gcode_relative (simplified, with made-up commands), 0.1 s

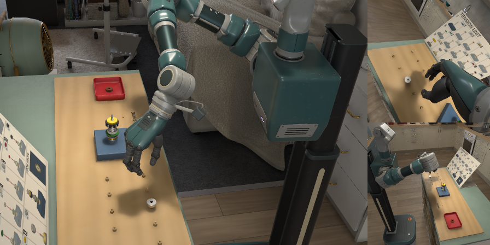R 431 155 116, -1 -1 -100, 82 58 -1, 33, tips 15 22 124, 24 71 125, 6 71 125, -9 40 66, -22 39 59. Base. Camera 504 1054 894, -14 -80 -58, -99 13 7

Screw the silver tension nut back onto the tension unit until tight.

G91 G1 X-4.3 Y10.6 Z-11.6 A0.0 B0.0 C0.0 S33.3
